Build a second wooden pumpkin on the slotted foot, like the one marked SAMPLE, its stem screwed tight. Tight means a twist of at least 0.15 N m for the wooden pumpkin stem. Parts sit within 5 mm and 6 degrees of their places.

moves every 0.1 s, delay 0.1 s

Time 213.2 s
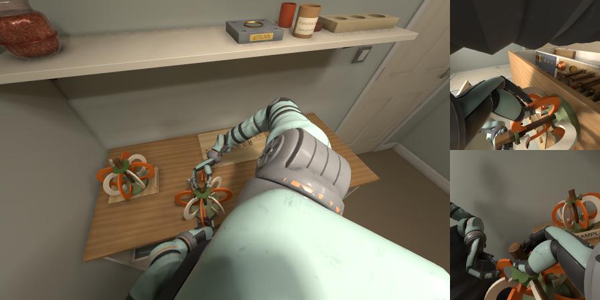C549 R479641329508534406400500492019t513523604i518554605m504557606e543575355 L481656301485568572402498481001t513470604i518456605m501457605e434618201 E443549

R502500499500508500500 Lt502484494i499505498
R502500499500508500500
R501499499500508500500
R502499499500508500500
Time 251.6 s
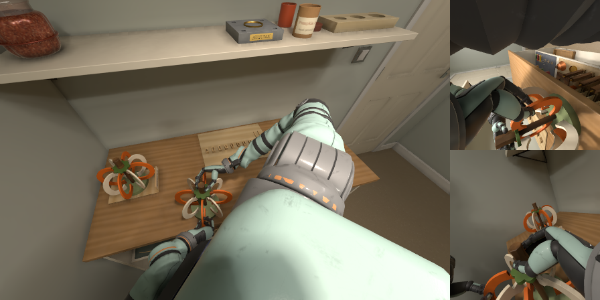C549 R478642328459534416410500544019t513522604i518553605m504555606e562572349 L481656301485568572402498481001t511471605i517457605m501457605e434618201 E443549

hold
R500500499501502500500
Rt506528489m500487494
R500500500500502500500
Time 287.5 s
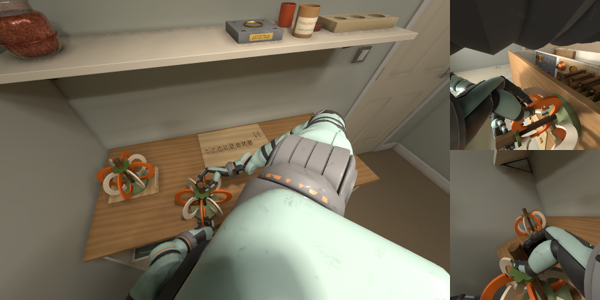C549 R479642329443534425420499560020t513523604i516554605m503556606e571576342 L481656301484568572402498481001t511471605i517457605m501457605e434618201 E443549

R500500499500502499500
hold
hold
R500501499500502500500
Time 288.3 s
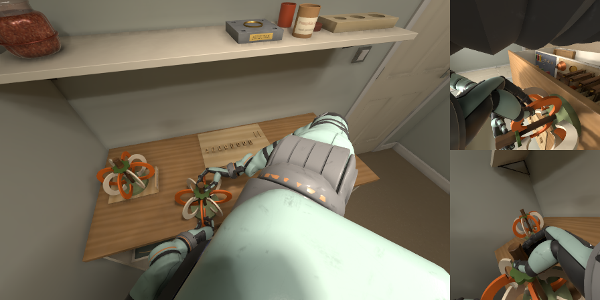C549 R479642329440534427422499563020t513523604i516554605m503556606e573577340 L481656301484568572402498481001t511471605i517457605m501457605e434618201 E443549

R500501499500502500500
R500501499500503500500
hold
R500500499500503499500
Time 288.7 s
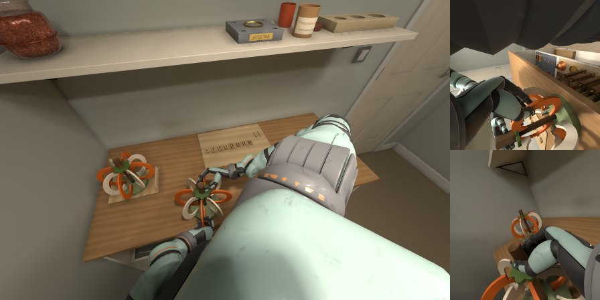C549 R479642329438534429424499565020t513523604i516554605m503556606e574578339 L481656301484568572402498481001t511471605i517457605m501457605e434618201 E443549

Rt503529488
R500501499500503500500
R500501499500503500500
R500501499500503500500
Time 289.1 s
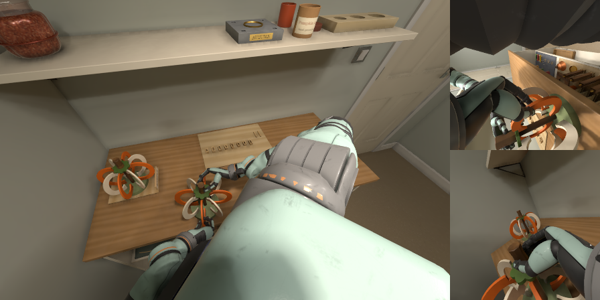C549 R479642329436534431426499568020t512523604i516554605m503556606e575578337 L481656301484568572402498481001t511471605i517457605m501457605e434618201 E443549

hold
R500501499500503499500
hold
R500501499500503500500
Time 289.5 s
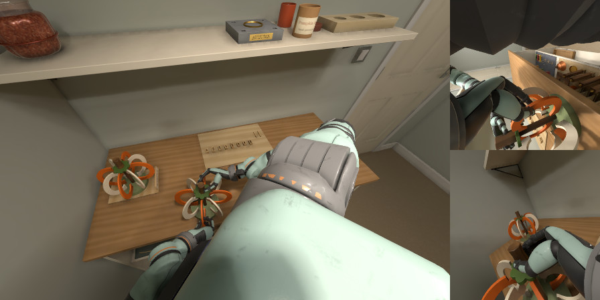C549 R479642329434534433429500570020t512523604i516554605m503556606e577579336 L481656301484568572402498481001t511471605i517457605m501457605e434618201 E443549

R500501499500503500500
R500501499500503499500
hold
R500501499500502500500
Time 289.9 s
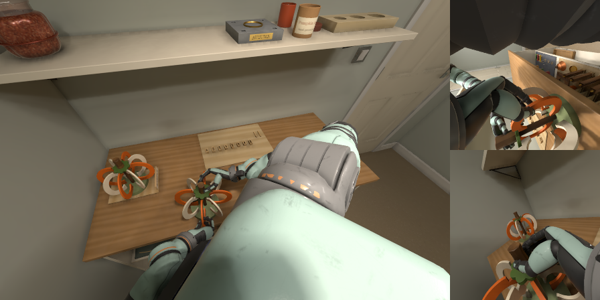C549 R479642329432534435431500572020t512523604i516554605m503556606e578580334 L481656301484568572402498481001t511471605i517457605m501457605e434618201 E443549

R500501499500502500500
hold
hold
R500501499500502499500
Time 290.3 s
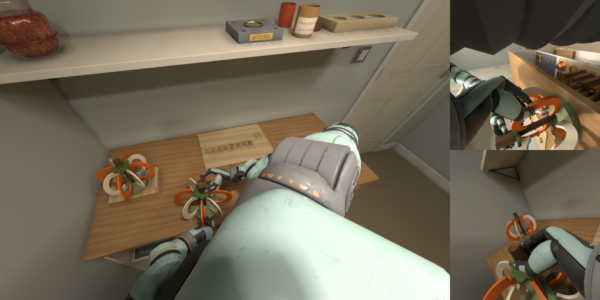C549 R479642329431534436431499573020t512523604i516554605m503556606e579581333 L481656301484568572402498481001t511471605i517457605m501457605e434618201 E443549

hold
R500501499500502500500m501487494
R500501499500503500500
R500501499500503499500
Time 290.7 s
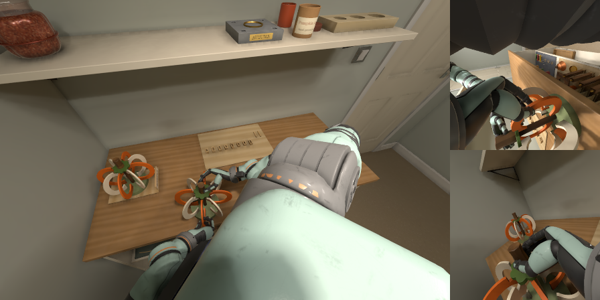C549 R479642329430534437433499574020t512523604i516554605m503556606e579581332 L481656301484568572402498481001t511471605i517457605m501457605e434618201 E443549

R500501499500503499500
R500501499500503500500
R500501499500503500500
R500501499500503500500
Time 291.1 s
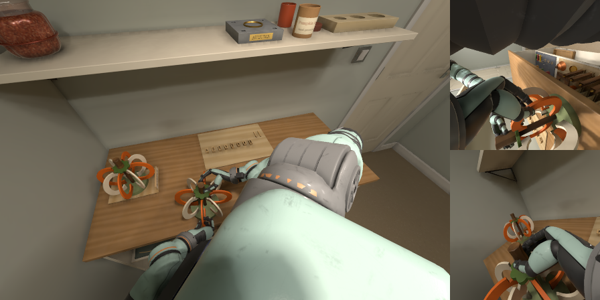C549 R479642329428534439435500576020t512523604i516554605m504556606e580582330 L481656301484568572402498481001t511471605i517457605m501457605e434618201 E443549

R500500499500503500500 Lt501483494i500504498
R500500499500503499500
R500501499500503499500
R500501499500503500500
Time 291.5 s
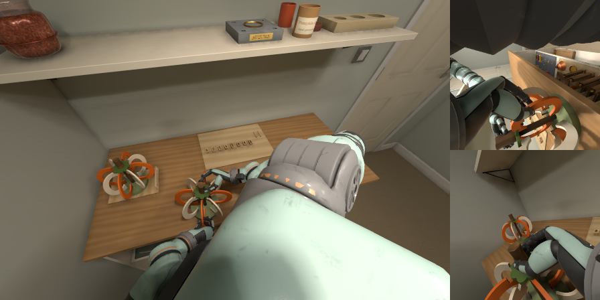C549 R479642329426534442438500578020t512523604i516555605m504556606e582583328 L481656301484568572402498481001t511471605i517457604m501457605e434618201 E443549

hold
R500501499501503500500
hold
R500501499500503499500
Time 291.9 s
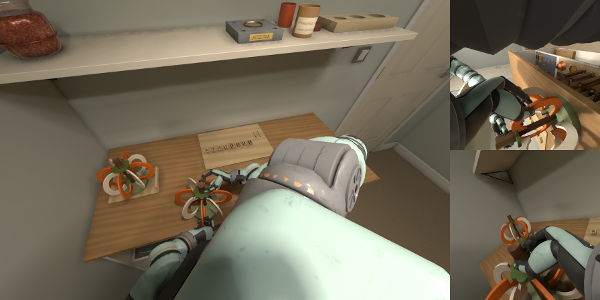C549 R479642329424534444440499580019t512523604i516555605m504556605e583585326 L481656301484568572402498481001t511471605i517457604m501457605e434618201 E443549

R499501499500503500500
R499500499500503500500
R499500499500503500500
hold
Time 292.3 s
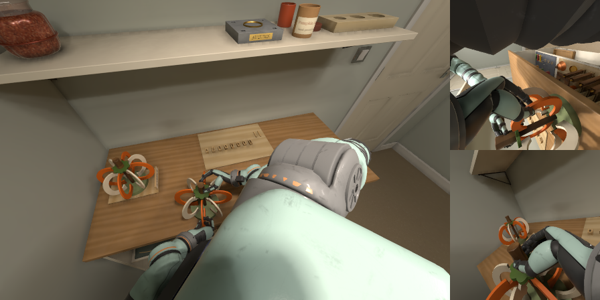C549 R479642329423534446442499582019t513523604i516555605m504556605e584586323 L481656301484568572402498481001t511471605i517457604m501457605e434618201 E443549

R499500499500502500500
hold
hold
Rt502522493i501483494m500491496
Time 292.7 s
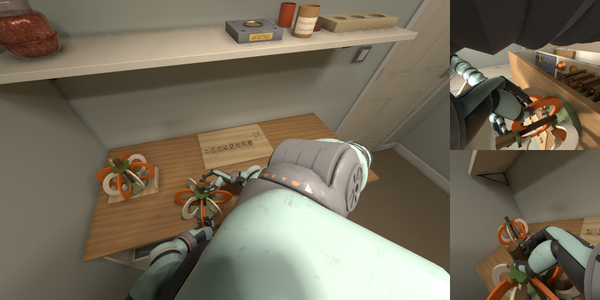C549 R479642329422534448444499583019t513523604i516554605m504555605e584587321 L481656301484568572402498481001t511471605i517457604m501457605e434618201 E443549

R498499499t501508498i501494498m500497499
Rt500499500i500501500m500501500
R498499499500500500500t500499500m500502500
R498498499500496499500t500498500i499502500m500502500
R497498499500491499500t500498500i499502500m500502500
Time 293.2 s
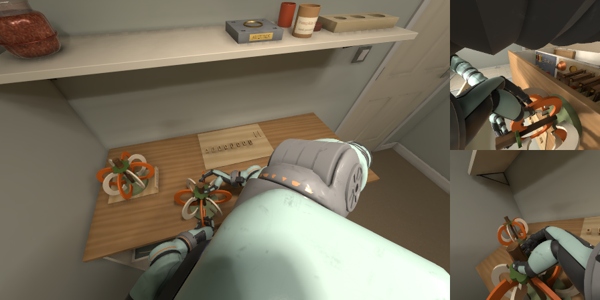C549 R479642329422534447443500582023t513521604i517557606m504557605e584587321 L481656301484568572402498481001t511470605i517457604m501457605e434618201 E443549

R497498499500488500500t500495500i499506500m500505500 Lt503483494
R498498500500487500500t500493501i500509500m500509500
R498498501500489499500i501507500
R499498501500492499500i502503500m500504500
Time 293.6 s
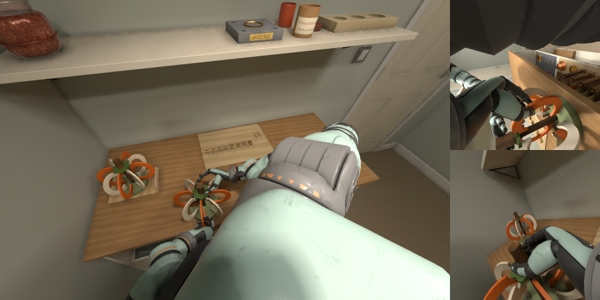C549 R479642328432534435431500573032t513517604i516562606m504562605e578580333 L481656301484568572402498481001t512470605i517456604m501457605e434618201 E443549

hold
Rm500499500
R500498499500499500500
Rm500499500
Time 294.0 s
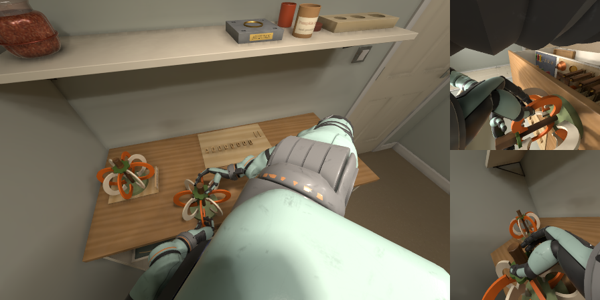C549 R479641328437534431426500567039t513514605i518565606m504566605e575578338 L481656301484568572402498481001t512470605i517456604m501457605e434618201 E443549

hold
R499500499t500503500i500496500m500497500
R497500499501496500500t500505500i500494500m500495500
R496501499501492500500t500505500i500494500m500495500
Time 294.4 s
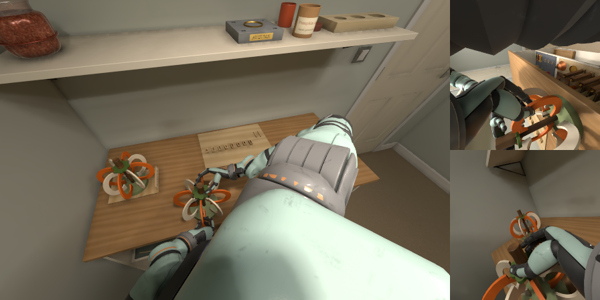C549 R479642328438534430425500566037t513514605i518563606m504564605e575578338 L481656301484568572402498481001t512470605i517456604m501457605e434618201 E443549

R497500499500494500500t500505500i500493500m500495500
Rt500505500i500493500m500495500
Rt500505500i500493500m500495500
Rt500505500i500497500m500495500
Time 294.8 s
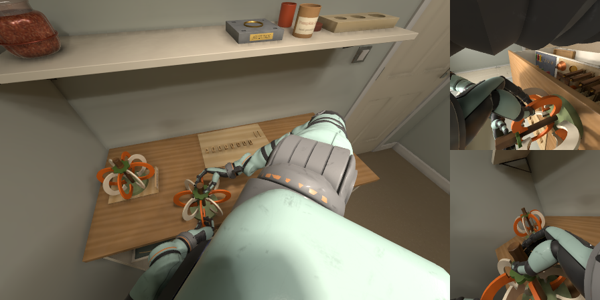C549 R478642328443535426421500561026t513519605i518557606m504559605e572577341 L481656301484568572402498481001t512470605i517456604m501457605e434618201 E443549

Rt500502499i500496499m500499500
Rt501513496i499489496m500496498
Rt502525491i499481493m500492497
Rt503532486i499477490m500489495
Rt503531487
Rt503531487i499477490
R500500500m501490496
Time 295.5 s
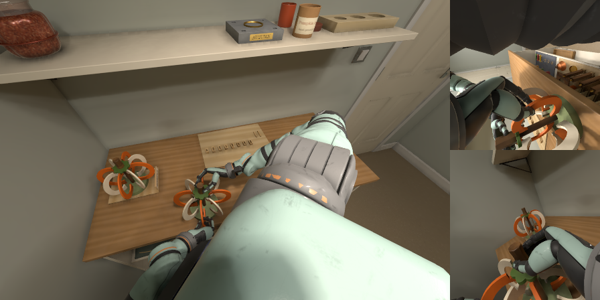C549 R478642328443535426421500561020t512523604i516554605m503556605e572577341 L481656301484568572402498481001t512470605i517456604m501457605e434618201 E443549

R500501500
R500500499500501500500
R501499499500504500500
R501499498500506500500
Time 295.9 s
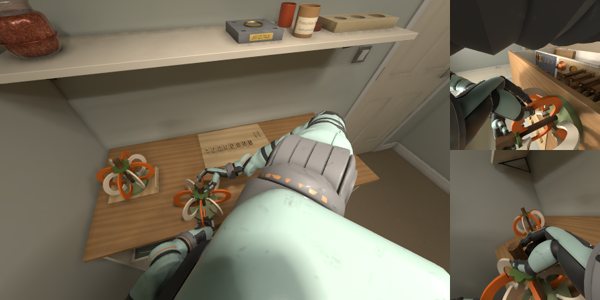C549 R478642328442535426421500561019t514522604i523553606m504555605e571577341 L481656301484568572402498481001t512470605i517456604m501457605e434618201 E443549

R500499498500506500500
R500499498501506501500
R500499498501505501500
R500499498500504500500
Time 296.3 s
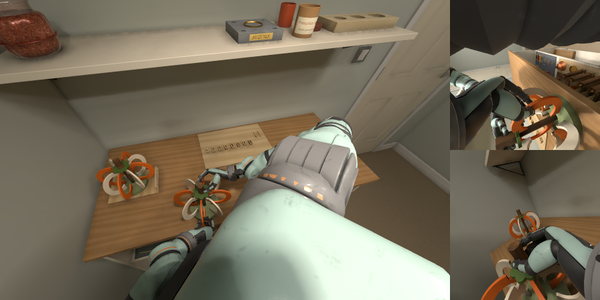C549 R478642328436535432427500569019t514523604i523553606m504556605e575579337 L481656301484568572402498481001t512470605i517456604m501457605e434618201 E443549

hold
R499499499500502501500
R499499499501502501500t504531487i493477490
R499499499501502501500
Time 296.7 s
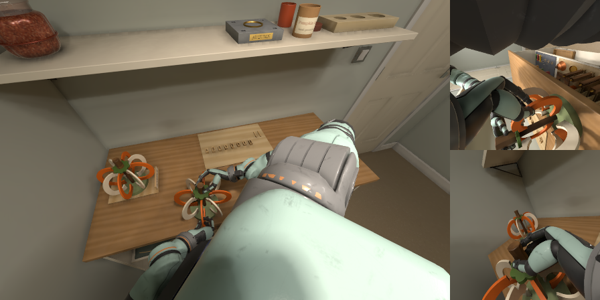C549 R478642328434535434429501571019t514523604i523553606m504556605e577580335 L481656301484568572402498481001t511470605i517456604m501457605e434618201 E443549

R499499499500503500500
R499500499500503500500
hold
R499500499500503500500
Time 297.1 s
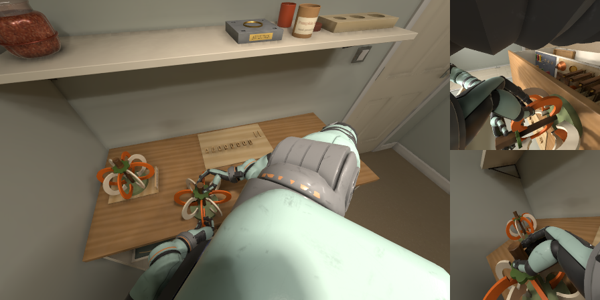C549 R478642328432535435431500573019t513523604i521554606m504556605e578581334 L481656301484568572402498481001t511470605i517456604m501457605e434618201 E443549

hold
R499500499500503500500
hold
R499500499501503500500
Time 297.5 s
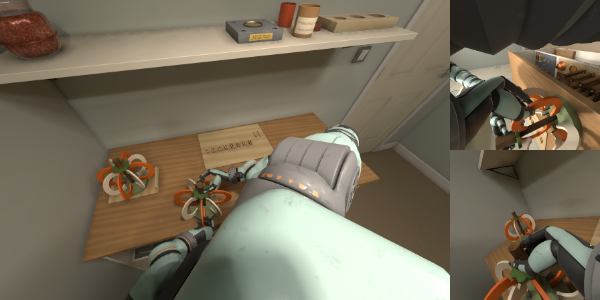C549 R478642328430534437433500575019t513523604i521554606m504556605e579582332 L481656301484568572402498481001t511470605i517456604m501457605e434618201 E443549

R499500499501503500500
R499500499500503500500
Rt505530487i496475488m500488495
hold
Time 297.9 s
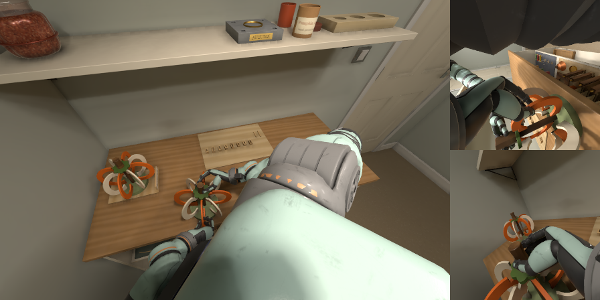C549 R478642328429535439435500576019t513523604i521554606m504557605e580583330 L481656301484568572402498481001t511470605i517456604m501457605e434618201 E443549

hold
R499501500500502500500
Rt507530487i498476489
R499501499500502500500
R499501499500503500500
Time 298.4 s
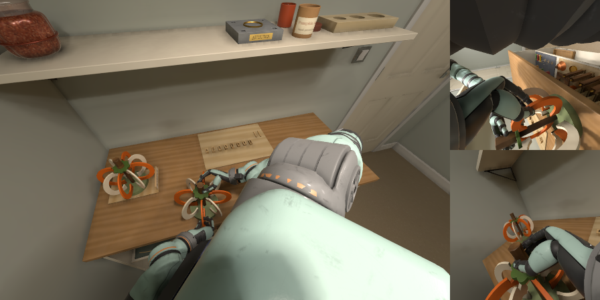C549 R478642328428534440436500577020t513523604i519554606m503556605e580583330 L481656301484568572402498481001t511470605i517456604m501457605e434618201 E443549

Ri496475488
R500499499500503500500
hold
R500501500500502499500t504530487i499477490
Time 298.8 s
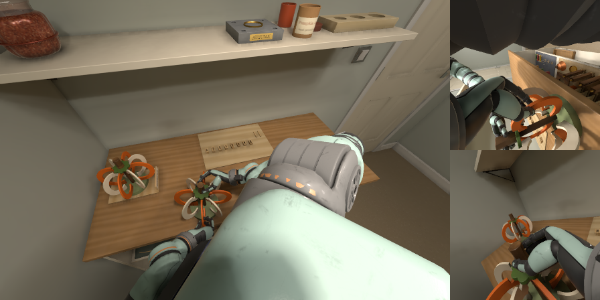C549 R478642328426534442438500578019t515523604i519553606m504556605e582585327 L481656301484568572402498481001t511470605i517456604m501457605e434618201 E443549

R501501500500502499500
R501501500500503500500
hold
R500501499500502499500
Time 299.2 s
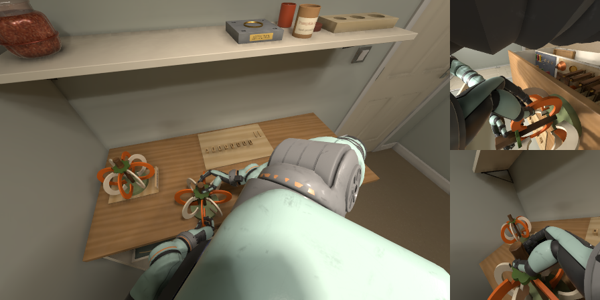C549 R478642328424534444440499580019t514523604i516553606m503556605e583586325 L481656301484568572402498481001t511470605i517456604m501457605e434618202 E443549

R500501500500503499500
hold
R501501499499502499500
R501501499499503499500
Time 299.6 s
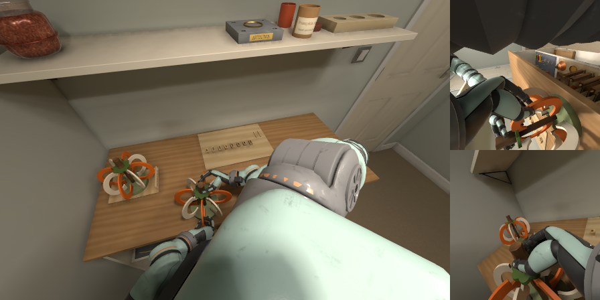C549 R478642328423534446442499582019t514523604i516553606m503556605e583587324 L481656301484568572402498481001t511470605i517456604m501457605e434618202 E443549

hold
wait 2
Rt501516495i500488496m501494498 Lt501491497i500502499m502505497
R500502500t500499500i500499500m500499500 L500500500t501500500i500501500m500501500
Ri500501500m500501500 Lt500501500i500499500m500499500
